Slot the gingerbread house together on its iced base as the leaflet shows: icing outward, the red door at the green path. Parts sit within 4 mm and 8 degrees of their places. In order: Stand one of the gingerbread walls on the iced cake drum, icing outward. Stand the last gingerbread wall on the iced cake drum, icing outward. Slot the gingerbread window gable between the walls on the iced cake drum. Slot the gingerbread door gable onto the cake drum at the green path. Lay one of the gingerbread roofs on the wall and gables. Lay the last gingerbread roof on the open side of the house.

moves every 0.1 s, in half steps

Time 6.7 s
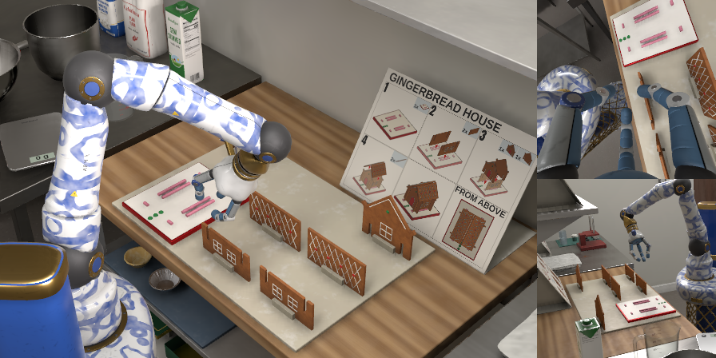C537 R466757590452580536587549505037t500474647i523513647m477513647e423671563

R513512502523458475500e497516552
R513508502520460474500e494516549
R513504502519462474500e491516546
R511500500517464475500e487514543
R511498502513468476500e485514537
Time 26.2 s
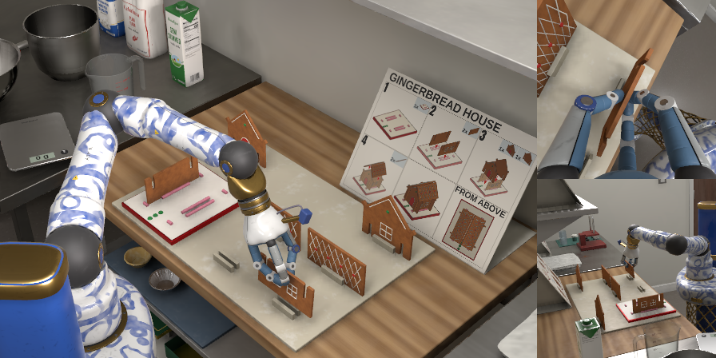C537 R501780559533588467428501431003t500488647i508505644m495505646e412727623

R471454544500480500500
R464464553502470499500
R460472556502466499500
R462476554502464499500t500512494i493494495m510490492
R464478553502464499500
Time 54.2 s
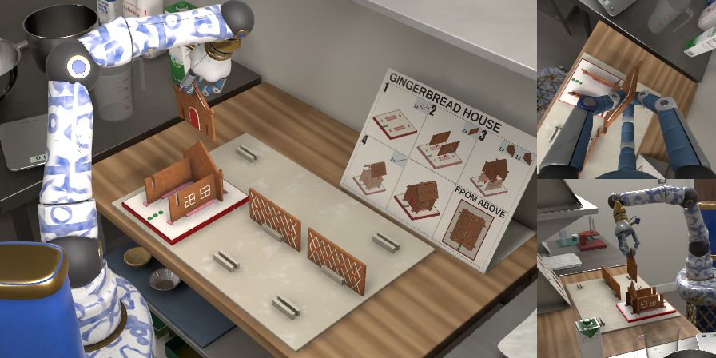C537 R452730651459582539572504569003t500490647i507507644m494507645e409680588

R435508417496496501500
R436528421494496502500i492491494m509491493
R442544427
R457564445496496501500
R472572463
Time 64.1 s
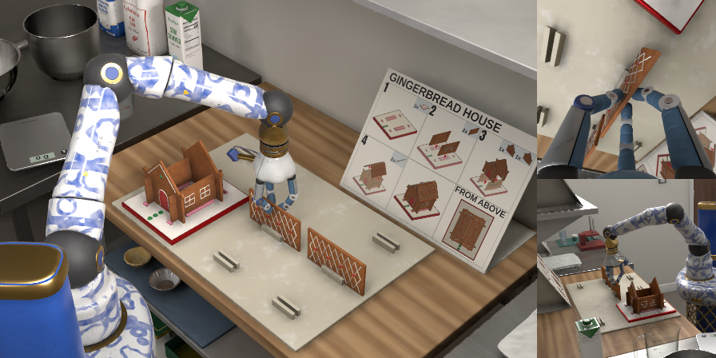C537 R495782617497600504574500568013t500487647i514508647m487508647e421696604

Rt500506500i496498500m505497500
Rt500500499i496497500m501499499
Ri495497500
Ri495496499
Ri494496499
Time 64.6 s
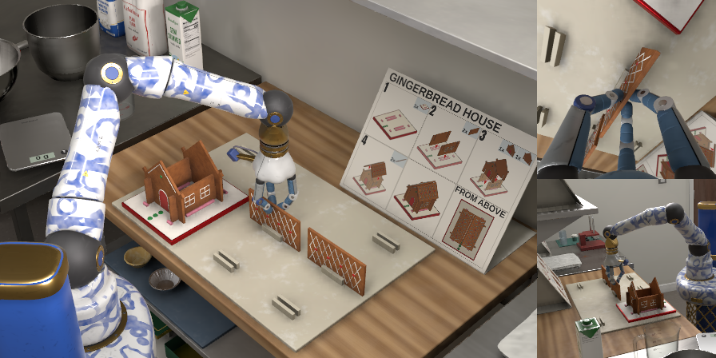C537 R495782617497600504574500568009t500486647i509506647m489507646e421696604

Rt500503499i497497498m502498499
Rt500508496i493495495m507495496
Rt500512494i489492492m512493493
Rt500513494i489492492m512493493
Rm509493494
Ri491491493m507493495
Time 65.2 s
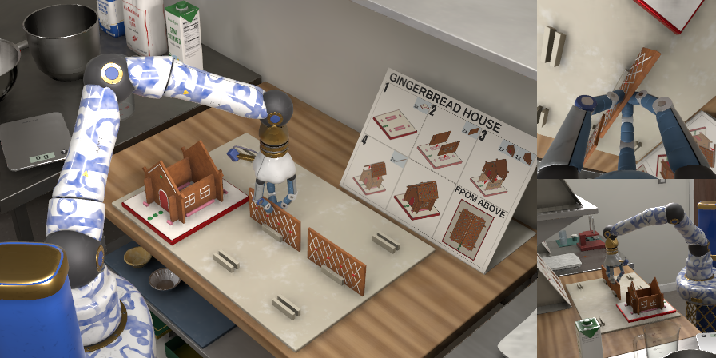C537 R495782617497600504574500568003t500488646i506505646m493506645e421696604

Rt500511494
R500500500m507492495
R500496500
R500480500
R498460501i492490493
R496440501499506503500
R496428501496512506500e495490491
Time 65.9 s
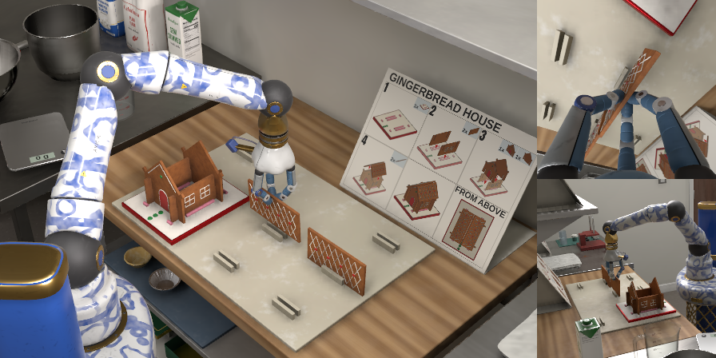C537 R495774617496600504575500567003t500488646i506505645m493505645e420693602

R491432505493520509500i489492493m509494494e500498500
R486440509491528512500e506504504
R483446512490532514500
R479452514491532516500
R476454515493530515500
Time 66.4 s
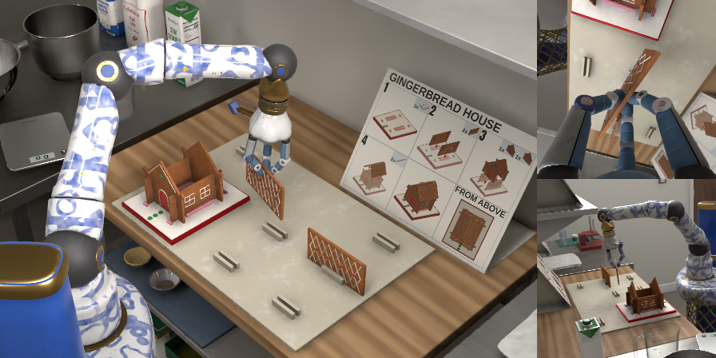C537 R491758619486599498588514546003t500488646i506505645m493505644e421693602

R472458516493530517500
R468462518493532517500
R465466521495532517500
R461468522498532518500e507488485
R461470522498532520500e508480476
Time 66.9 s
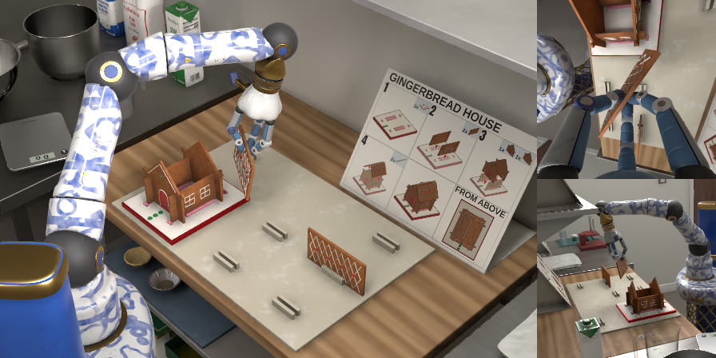C537 R481748624470595499594529518003t500488646i506505645m493505644e423693601

R461474522498530520500e504478475
R457478524500530517500e498478475
R456482524502532516500e493476475
R456484524502532518500e493474473
R454488525502532518500e492474471
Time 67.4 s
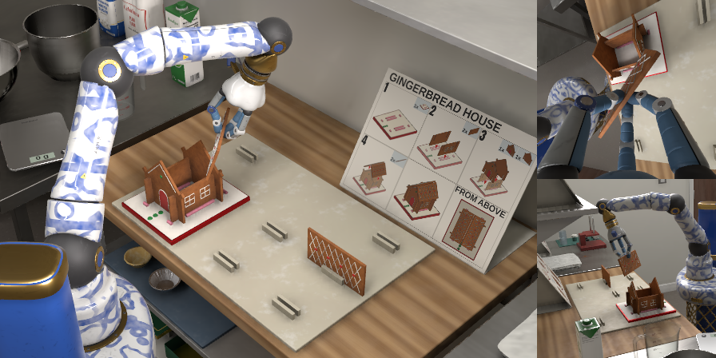C537 R469742631456589509589545490003t500488646i506505645m493505644e422686594

R454492525504532518500e486474467
R453496523506530517500e485472465
R451500524507530519500
R452506526506532517500
R454510525508532516500
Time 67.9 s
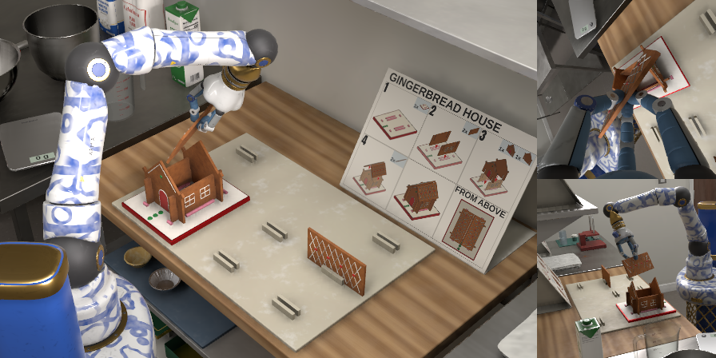C537 R456741638447581527574559468003t500488646i506505645m493505644e417679586

R454516520510532516500
R456524520510532516500
R462532518511530513500
R467540516511530513500
R475552509510528511500
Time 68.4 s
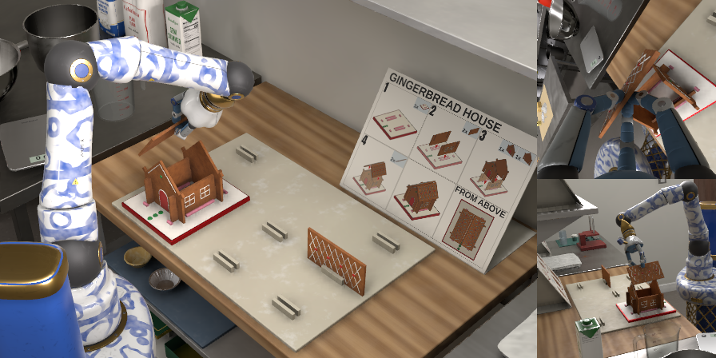C537 R444749644447569549553572455003t500488646i506505645m493505644e411675578

R484560503510524509500
R494548500506514504500
R501532497503506501500
R502518495
hold
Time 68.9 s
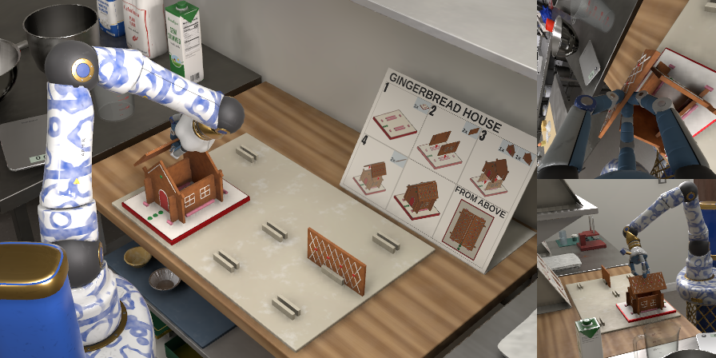C537 R443760645451564559544576453003t500488646i506505645m493505644e411675579

R499502498
hold
hold
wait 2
R503502501
R505506502501500502500
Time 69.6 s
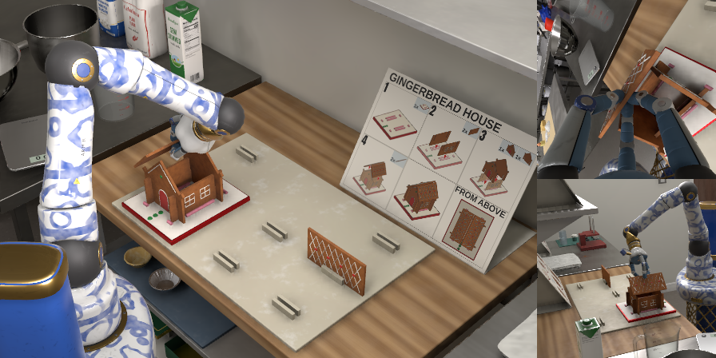C537 R443760645451565558544576453003t500488646i506505645m493505644e411676580

R506508504501498504500
R503510503501498504500
R503510501
R503508497
R502506495
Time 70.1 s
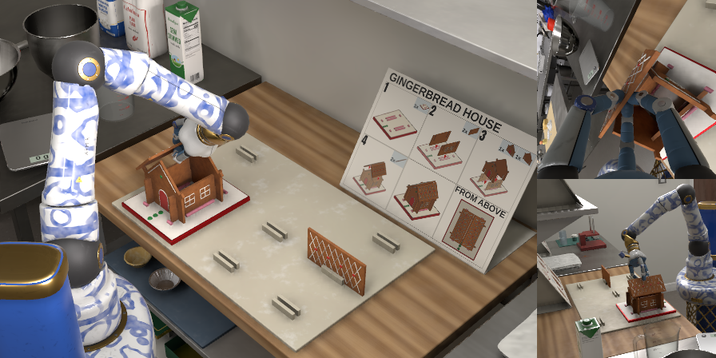C537 R444763645449563558543578454003t500488646i506505645m493505644e413678583

R503508497e500506511
R503508497
R503508497
hold
R501504497
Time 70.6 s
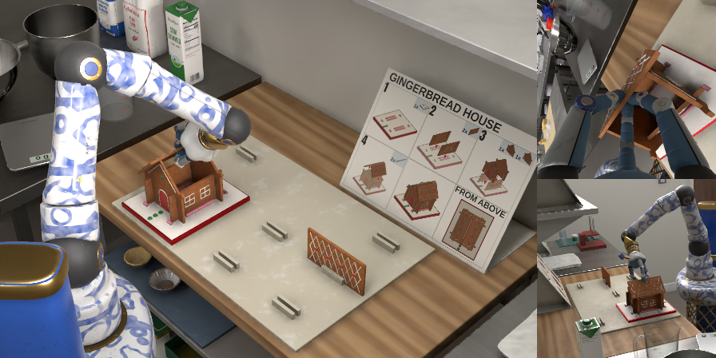C537 R444765644449563558543578454003t500488646i506505645m493505644e414679585

hold
R502502499
hold
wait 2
R501502497
Re490508514
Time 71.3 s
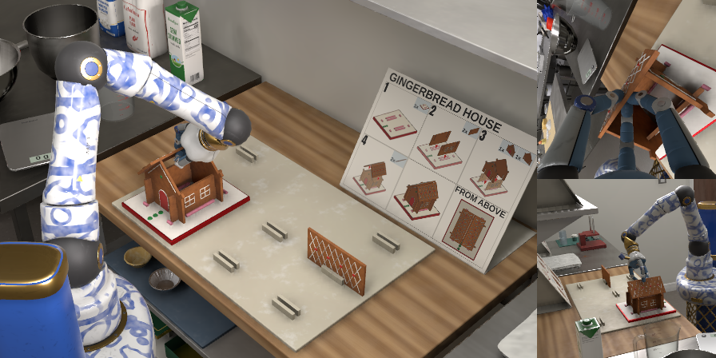C537 R444765644449563558543578454003t500488646i505505645m493505644e414679586

Re482516528
R498500501t500508497i493495496m506496497e483516525
Rt500502499i498499499m501499499e493506509
R501498502t500499500i501500500m499500500
Rt500499500i501500500m499500500
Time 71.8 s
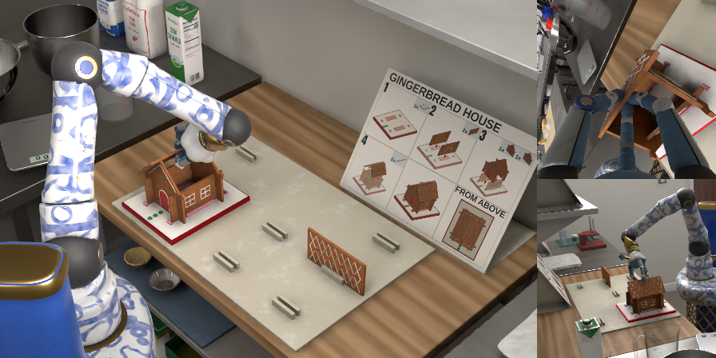C537 R445765644449563559543578454005t500486647i506506646m492506645e411681589

Rt500498500i502501500m498501500
Rt500498500i502501500m498501500
Rt500493499i510505500m492504500
Rt500489499i515507500m487507501
R502496495t500491500i513506501m488506502
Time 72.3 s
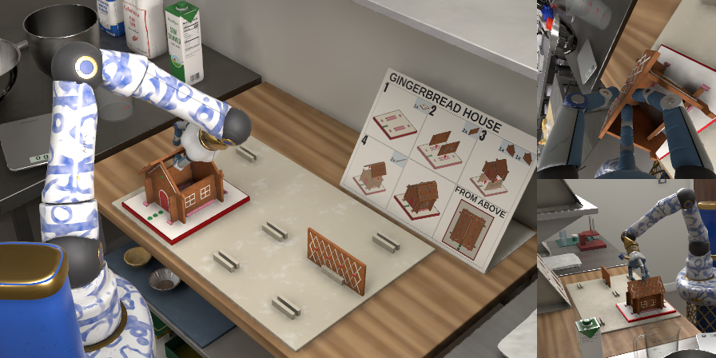C537 R445765644449563558543578454026t500477646i517511646m483511645e411681589

R514484485
R526474472500502500500
R536472464499506496500
R540478463498514494500i501500500
R536490468497524491500
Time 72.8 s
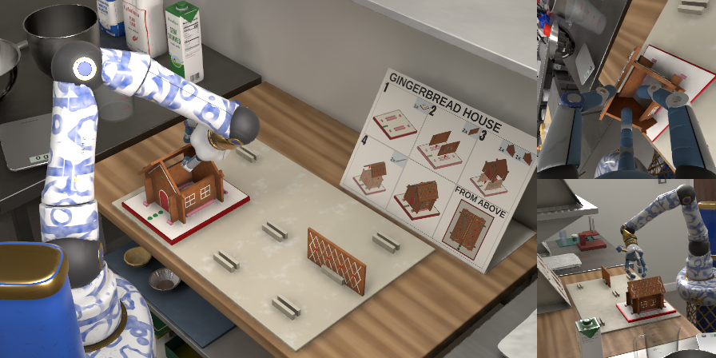C537 R453759636456565562541576450036t500474647i522513647m478513647e413678584

R531500474495530485500
R527504480492532484500
R527506480493534486500
R528506482491534486500
R526506482490534484500
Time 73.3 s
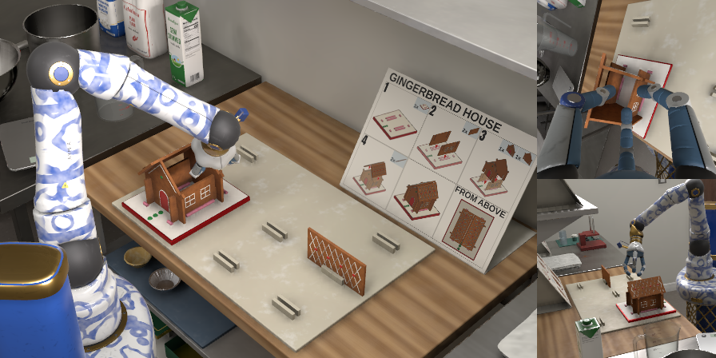C537 R462761631485574566533567433036t500474647i522513647m478513647e406672572

R524508483490534484500
R526510482490534484500
R526508484488534485500
R526508484488534485500
R526508484488534485500
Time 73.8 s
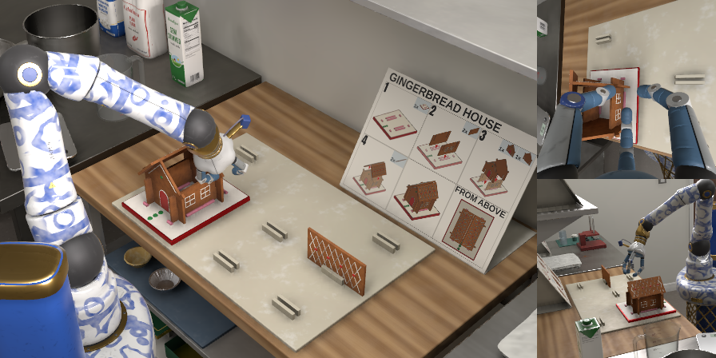C537 R470764626516580558518556419036t500474647i522513647m478513647e393673572

R526510482486532486500
R526510484486532486500
R526512484485532486500
R526512484485534488500
R527512486485534488500
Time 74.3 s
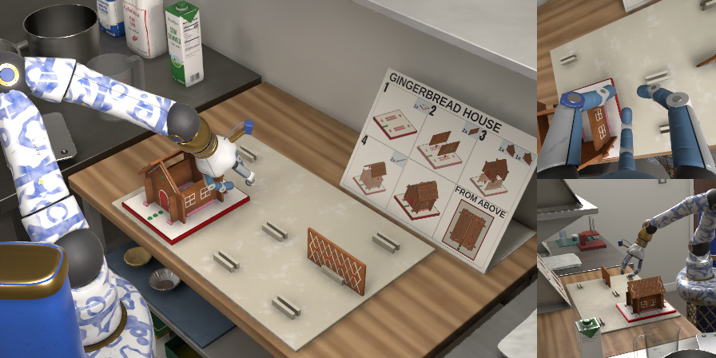C537 R478767621540583539497543410036t500474647i522513647m478513647e379683585

R529512486483532489500
R529512486483532489500
R528512484481532490500
R526512484482532491500
R529514486482532491500
